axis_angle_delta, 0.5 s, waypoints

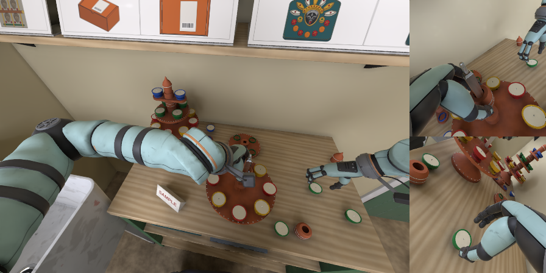R 438 -347 816, 0 0 -100, 34 94 0, 49, tips 13 9 104, 18 70 105, 3 71 105. L 403 -83 925, -14 -39 -91, -94 34 0, 31, tips 13 -18 104, 18 -61 105, 3 -62 105. Base. Camera 192 3 1289, 67 5 -74, 6 -100 -1

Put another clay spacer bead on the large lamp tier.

right position: 0.0 0.0 0.0; thumb: 0.0 0.0 0.0; index: 0.0 0.0 0.0; middle: 0.0 0.0 0.0
left position: 0.0 0.0 -4.3; rotation: -0.11 -0.77 0.63 0.1; gripper: 1.6; thumb: 0.1 -1.3 -0.3; index: 0.0 0.9 -0.2; middle: 0.1 0.4 -0.1
base: 0.0 0.0 0.0
